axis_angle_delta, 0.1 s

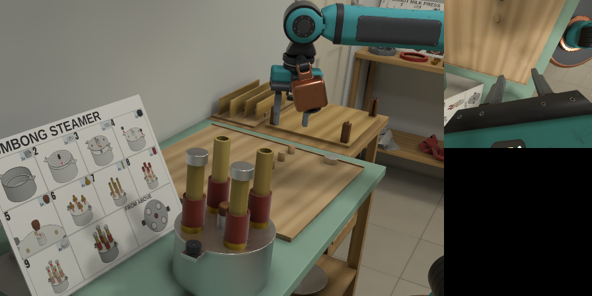R 487 208 1038, 0 0 -100, -86 -51 0, 54. Camera -23 1442 1514, 45 -81 -39, -86 -51 7

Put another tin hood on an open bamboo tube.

position: -0.2 -7.6 -3.1; rotation: -0.07 -0.03 -1.00 6.2
